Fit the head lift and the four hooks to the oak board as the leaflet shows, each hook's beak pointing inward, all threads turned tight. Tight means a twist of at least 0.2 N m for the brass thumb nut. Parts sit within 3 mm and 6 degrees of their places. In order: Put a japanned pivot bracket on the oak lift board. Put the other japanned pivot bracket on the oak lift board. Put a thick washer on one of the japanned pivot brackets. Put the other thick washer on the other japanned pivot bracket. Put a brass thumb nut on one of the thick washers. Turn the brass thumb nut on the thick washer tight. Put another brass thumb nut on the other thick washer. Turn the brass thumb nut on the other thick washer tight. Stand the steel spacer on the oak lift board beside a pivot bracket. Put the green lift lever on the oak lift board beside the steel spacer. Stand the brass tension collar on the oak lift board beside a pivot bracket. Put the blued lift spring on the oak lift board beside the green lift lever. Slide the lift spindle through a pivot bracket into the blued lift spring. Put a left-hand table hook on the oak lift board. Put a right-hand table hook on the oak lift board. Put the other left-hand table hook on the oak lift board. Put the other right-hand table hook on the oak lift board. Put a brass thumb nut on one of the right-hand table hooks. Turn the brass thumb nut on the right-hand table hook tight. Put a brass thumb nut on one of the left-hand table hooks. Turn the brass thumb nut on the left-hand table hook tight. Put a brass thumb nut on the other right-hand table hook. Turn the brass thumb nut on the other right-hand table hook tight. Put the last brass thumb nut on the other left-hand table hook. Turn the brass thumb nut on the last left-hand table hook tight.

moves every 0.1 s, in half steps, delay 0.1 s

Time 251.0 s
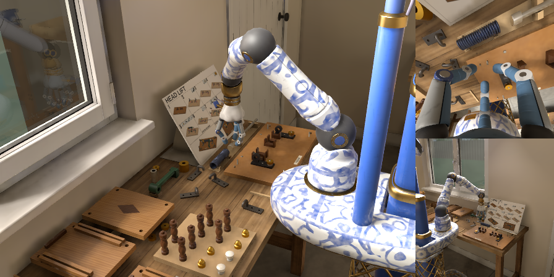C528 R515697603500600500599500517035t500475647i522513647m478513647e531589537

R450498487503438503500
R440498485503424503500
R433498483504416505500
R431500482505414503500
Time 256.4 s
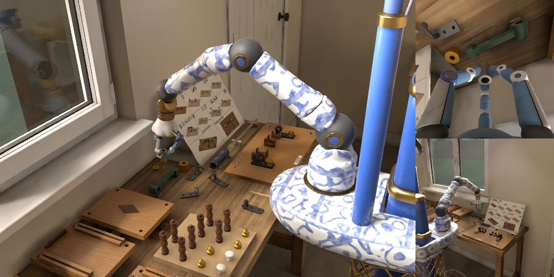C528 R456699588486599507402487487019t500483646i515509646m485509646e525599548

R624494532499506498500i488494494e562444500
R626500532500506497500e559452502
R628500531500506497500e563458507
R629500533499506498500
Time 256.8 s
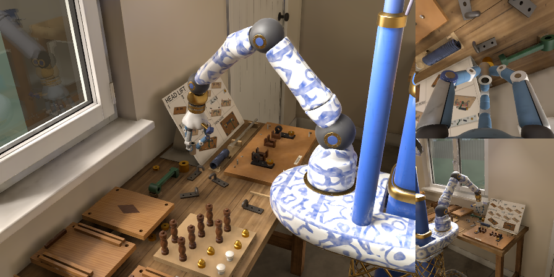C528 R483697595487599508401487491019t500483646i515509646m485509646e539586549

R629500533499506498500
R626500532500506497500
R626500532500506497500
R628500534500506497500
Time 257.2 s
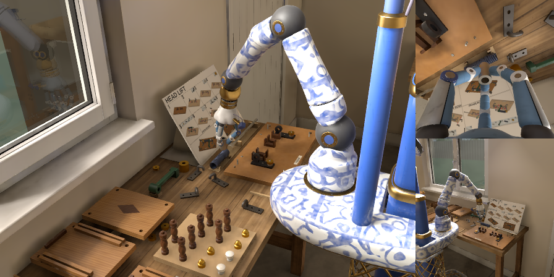C528 R507697601487599508401487495019t500483646i515509646m485509646e554578551

R628500534500506500500
R626500532500506500500
R626500532500506497500
R626500532500506497500
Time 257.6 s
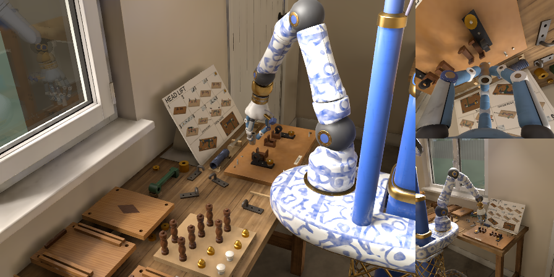C528 R539697609487599509401487500019t500483646i515509646m485509646e567574553

R624504532500506497500
R615518529500504497500
R600534526499504498500
R574548519500504500500
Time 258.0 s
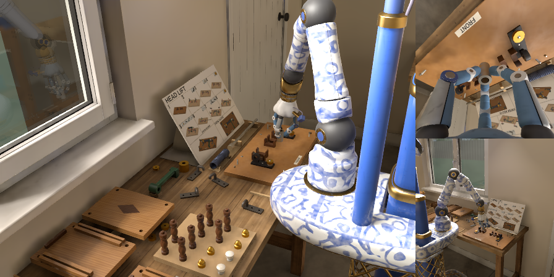C528 R565700616488599509401487504019t500483646i515509646m485509646e576574557

R544554512
R522544505500502497500
R510528502
R501512502
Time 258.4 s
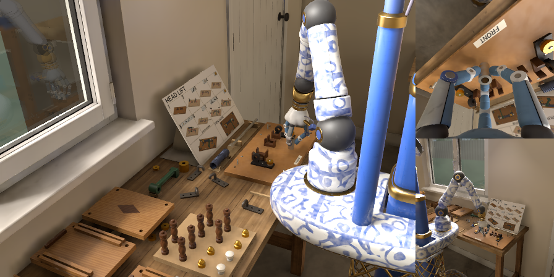C528 R574710618488599509401488505019t500483646i515509646m485509646e579579568

hold
hold
hold
R499500498
R499502498499500498500
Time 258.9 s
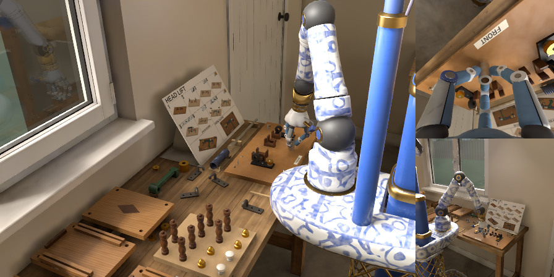C528 R574711618489599509401488505019t500483646i515509646m485509646e579579569

R497504497496500495500
R497506497495500494500
R497506497495500494500
R496508498496500495500i488495494
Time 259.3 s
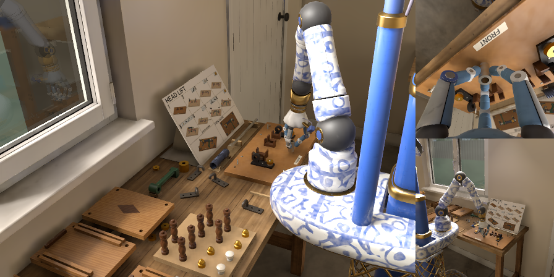C528 R574712618492599506401492506019t500483646i515509646m485509646e577580570

R499510498499500496500
R500510500
R500508500
R500504500
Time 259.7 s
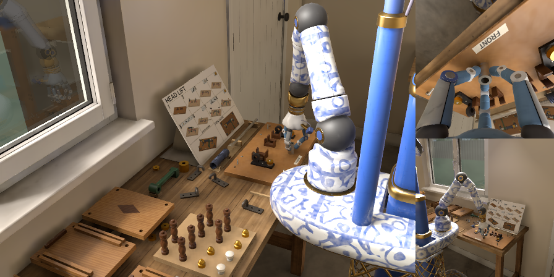C528 R574714617494600505400494506019t500483646i514510646m484509646e574582572

R500498500
hold
hold
hold
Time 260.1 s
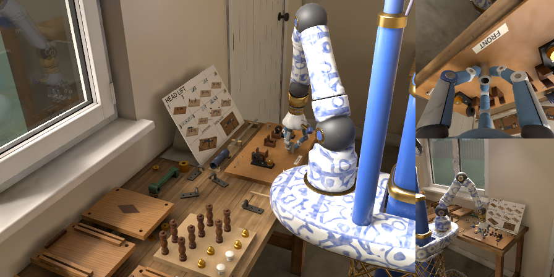C528 R574714617494600506400494506019t500483646i514510646m484509646e574582572

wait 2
R500500500t500506498i493496497m508496497
Rt500501499i498499499m502499499
Rt500499500i501500500m499500500
Rt500499500i501501500m499501500
Rt500498500i501501500m499501500
Rt500498500i502501500m498501500
Rt500494500i505503500m495503500
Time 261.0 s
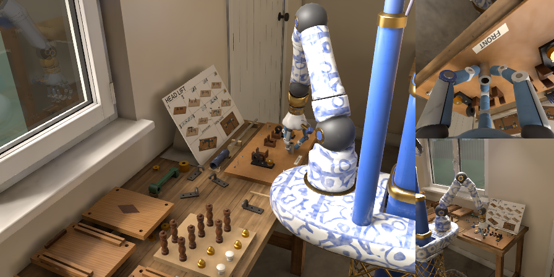C528 R574714617494600506400494506024t500481646i516511647m482510647e574582572

Ri505502500m496502500
hold
hold
Ri501500500
hold
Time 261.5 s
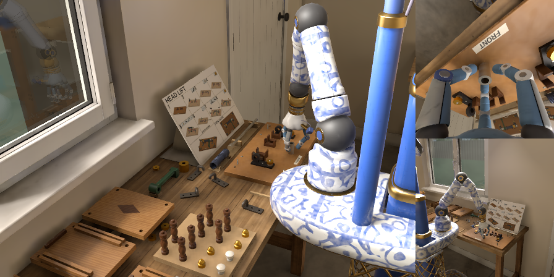C528 R574714617494600506400494506034t500475647i521513647m478513647e574582572

hold
R499492498499500498500
R497486500
R494480500499498490500
R490478501499498480500t500497500i503501500m498501500
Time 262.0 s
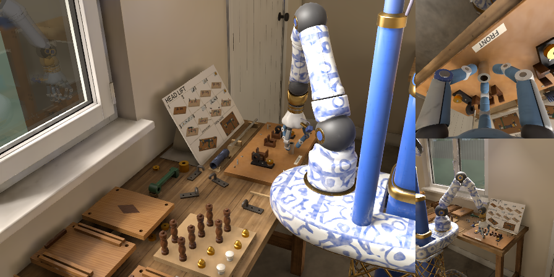C528 R573713617495600505400495506034t500475647i522513647m478513647e573581571

R480482498498498470500
R477490498499498462500i502501500m498501500
R476494499500498456500
R476496499500498453500
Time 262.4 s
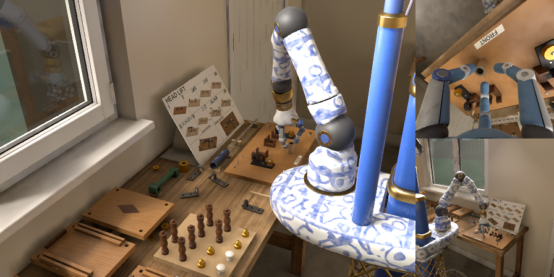C528 R570709617516599504401515504039t500472647i524514647m477513647e558582565

R476498499500498453500
R476498499498498454500
R474498501498496454500e404570473
R476498499497496453500
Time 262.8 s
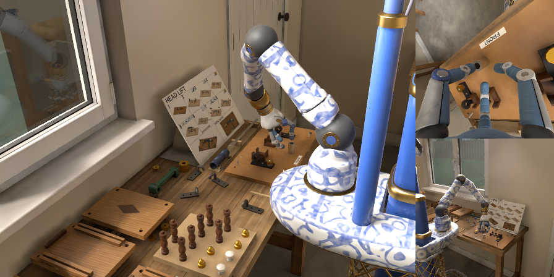C528 R566707617552585504414552502039t500472647i524514647m476514647e536592559

R475500498497498453500
R477500498498498454500
R480502498498498457500
R486502499497500459500
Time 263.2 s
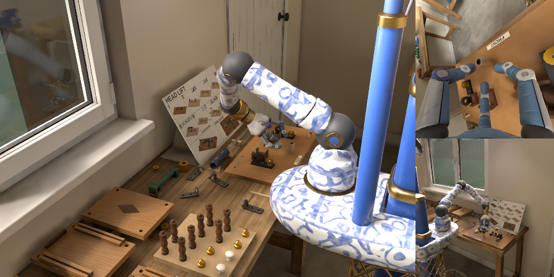C528 R561706617578562505438578499040t500472647i524514647m476514647e519610555

R496506501497500466500
R507510502499498477500
R513508500500500487500
R514506501
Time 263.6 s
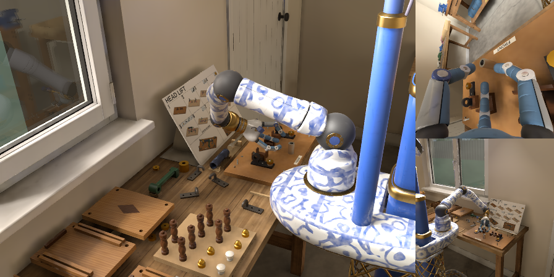C528 R561707617590544504457590498040t500472647i524514647m476514647e512624555

R508504501499500498500
hold
hold
hold
R506502500
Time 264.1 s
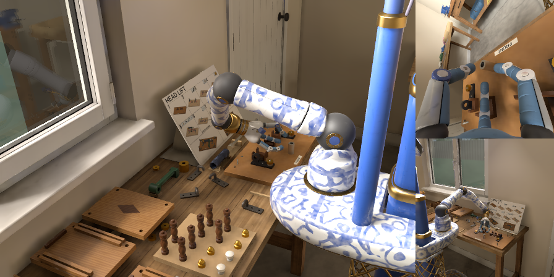C528 R563708617591542504458591497040t500472647i524514647m476514647e512626555

R513504503
R521508503
R529512504
R534516503
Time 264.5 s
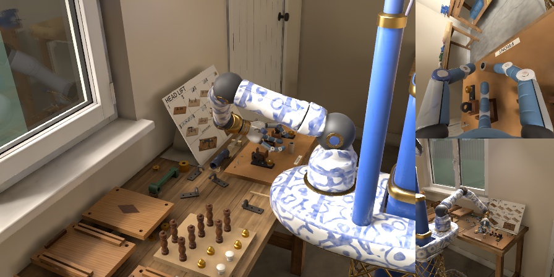C528 R565709617591542504458591497040t500472647i524514647m476514647e512626556

R533516501
R527512501
R518510503m499504500
Rt500503500i498499500m503502500
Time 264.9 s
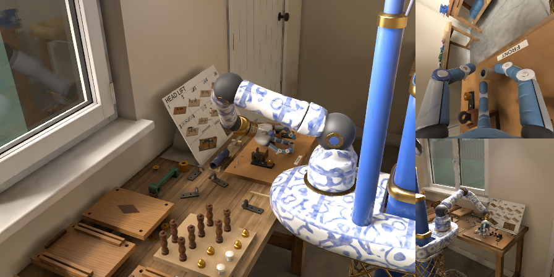C528 R572712618590543504457590498038t500472647i524514647m476510646e512627558

R503506500t500505500i496498500m506502500
Rt500505500i496498500m505502501
R498502501t500505500i496498500m505501501
Rt500505500i496497500m504499500
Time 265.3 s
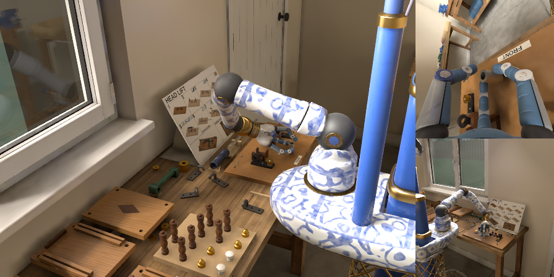C528 R573713618590543504457590498032t500476647i522513647m480509646e512627558

Rt500505500i496497500m505498500
Rt500505500i500500499m501501500
Rt500505500i500501499
Rt500505500
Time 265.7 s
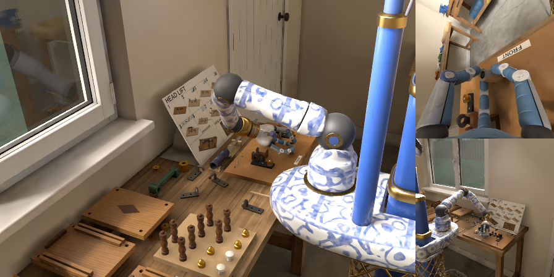C528 R573713618590542504458591498023t500483647i520510647m482509647e512628559

Rt500505500
Rt500503498i494497498m507497497
Rt500506496i489494495m513494494
Rt500510494i485492493m516492492
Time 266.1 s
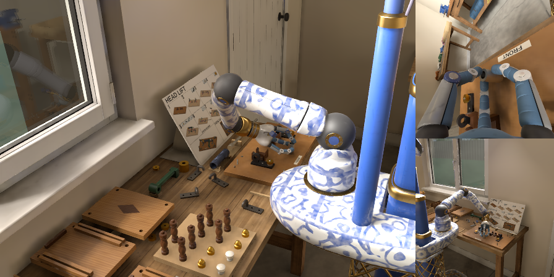C528 R573713618591542504458591498021t500486647i519511646m483509647e512628559

Rt500509495
hold
Ri486494494
Ri487494494
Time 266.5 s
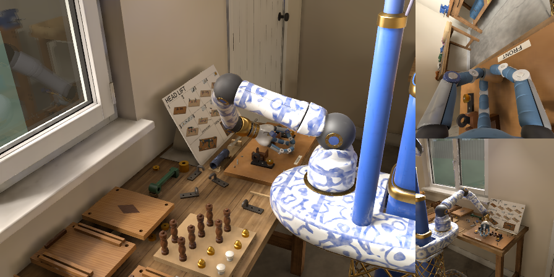C528 R573713618591542504458591497015t500491644i518508646m484506646e512628559

hold
R500492500
R500484500501500502500
R501470502505502503500
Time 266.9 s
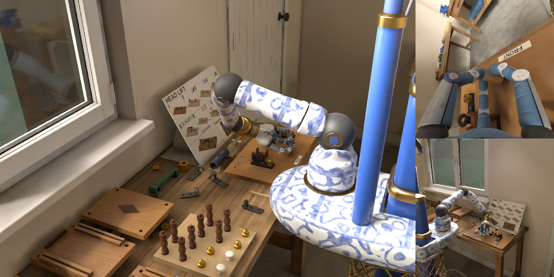C528 R573712618591542504458591497015t500491643i519508646m484506646e512627558

R498460504512504505500
R493462511526510512500e506468482
R490470519542520522500e506468482
R488480526559530534500
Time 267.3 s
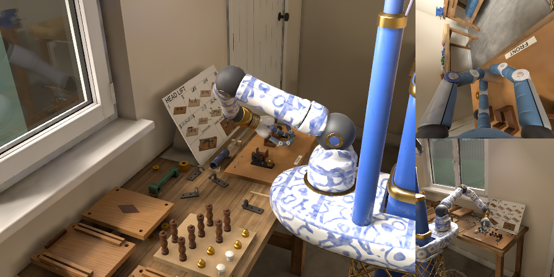C528 R572704620587549506451586514015t500491643i519508646m484506646e514621556

R487490532572540542500
R484496534573548546500
R483498535570552549500
R485496536566556551500t500504498i486496494
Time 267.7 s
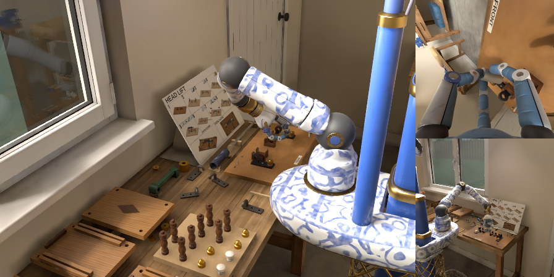C528 R568703627570570512443546568015t500491643i519508646m484506646e517613554

R485496536562560552500e523468502
R485498536556564555500e525470508
R484498534550566557500
R486500533543568558500
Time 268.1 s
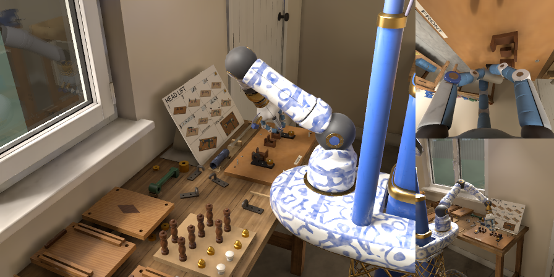C528 R564703635545587521478489597015t500491644i518508646m484506646e521606554

R486502533538568557500
R489506527528558549500
R491510521518542537500
R495510512509526524500
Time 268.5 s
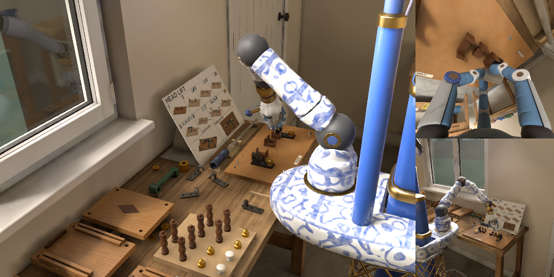C528 R561705642521594528533466588015t500491644i518508646m484506646e530599560

R497510505505512512500
R497506500502504506500
hold
hold
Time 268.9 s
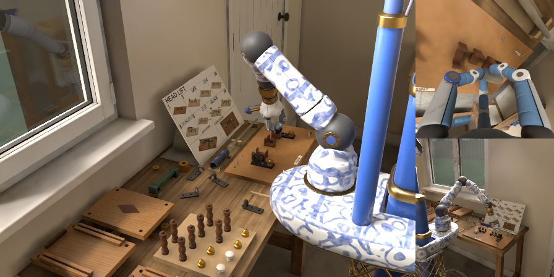C528 R560706643516594530544466583015t500491644i518508646m484506646e533597563

R501500502
R503500503498500501500
R504500505494500502500
R508500506493500504500
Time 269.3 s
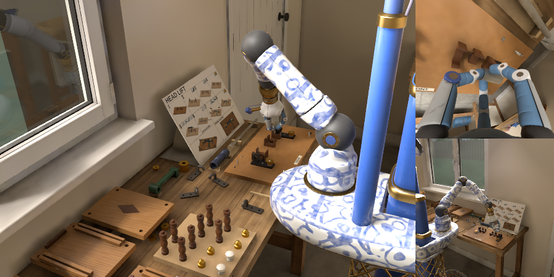C528 R560707644515595529544468584015t500491644i518508646m484506646e534597563

R509500508493500504500
R506502508494498505500
R504506505
R503508503498500501500
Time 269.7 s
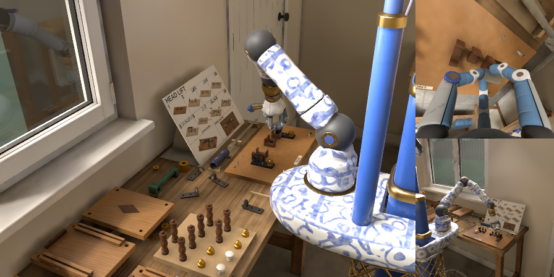C528 R561707645512596524545473585015t500491644i518508646m484506646e536598567

R500510500i486497494
R500512500
R501510502
R503508503
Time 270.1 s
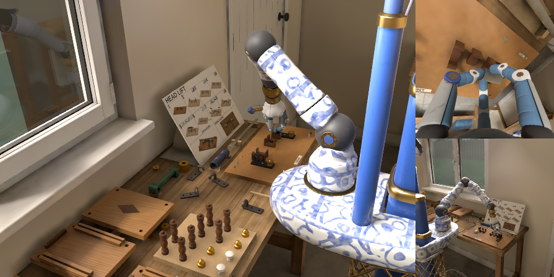C528 R562710645512597523545474586015t500491644i518508646m484506646e537599569

R503510503
R501510502
R500510500
R501510502
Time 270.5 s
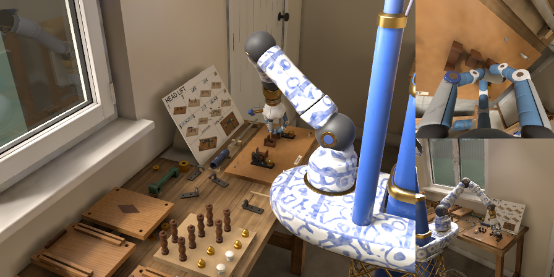C528 R562712646512597523545474586015t500491643i518508646m484506646e537600571

R500498500
R500498500
hold
hold
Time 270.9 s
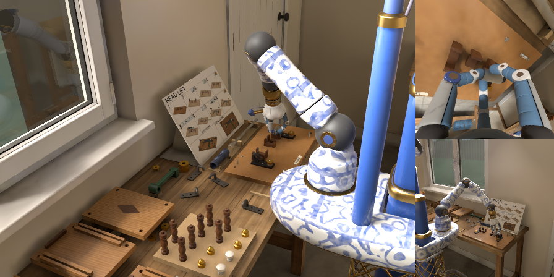C528 R562712646512597523545474586014t500491644i518508646m484505646e537600571

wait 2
R501500504
R502500506
R504500505m515497493
hold
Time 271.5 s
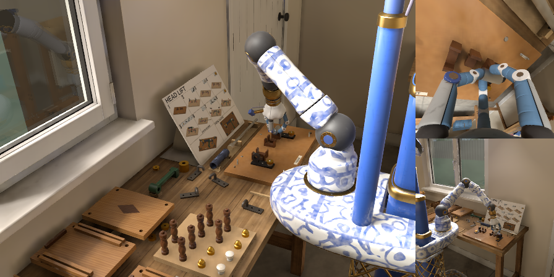C528 R562712647512597523545474586015t500491644i518508646m484505646e537600571

R502500506
Rt500504499i490497496m511498496
R502500506t500502500i497499499m504500499
Rt500500499i500501500m500501500
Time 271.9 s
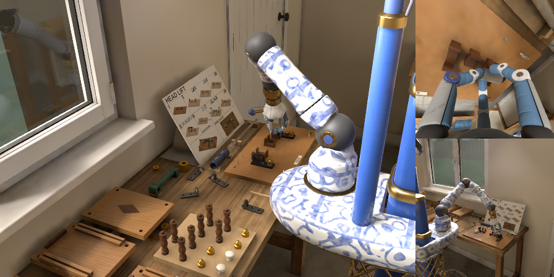C528 R562712647512597523545474586015t500490644i518507646m484504645e537600572

Rt500499499i501502500m499501500
Rt500499499i501502500m498502500
Rt500498500i502502500m498503500
Rt500494500i504503500m496505501
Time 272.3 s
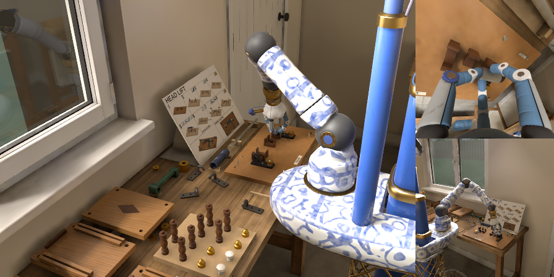C528 R562712647512597523545474586018t500488644i520508646m483504645e537601572

Rt500491501i503503500m496506501
Rt500490502i501503501m498505501
Rt500495502i498501501
hold
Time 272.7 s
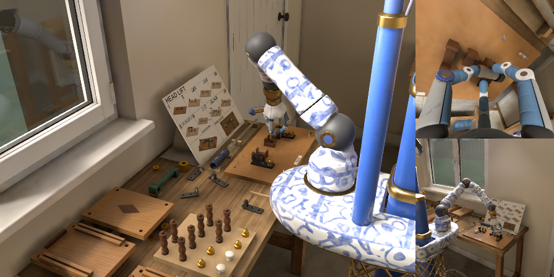C528 R563712648512597523545474586032t500478646i523512646m479510646e537601572

hold
hold
hold
R500492500
R500480500
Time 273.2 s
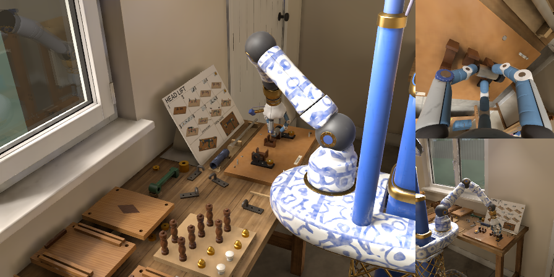C528 R563712647512597523545474586032t500476647i521512647m479511646e537601572

R496464495499498498500m500501500
R488452492499496498500
R469446482496488498500
R449452467493480498500t500497500i502502500m498501500
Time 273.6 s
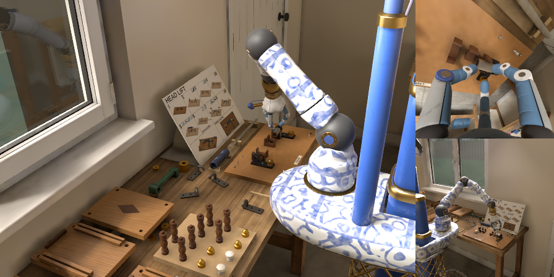C528 R561703646512597523542474587032t500476647i521512647m479512646e537597568

R425468454492472496500i503502500m497501500
R408482444491464495500m498501500
R399492439489460493500
R398498437488458495500e477498451
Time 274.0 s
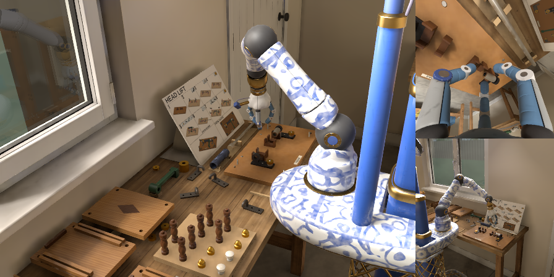C528 R546697637510598520523478595037t500473647i523513647m477513646e535592556

R396500435489458496500
R395500434490458498500
R396500435490458498500
R398500437490460498500
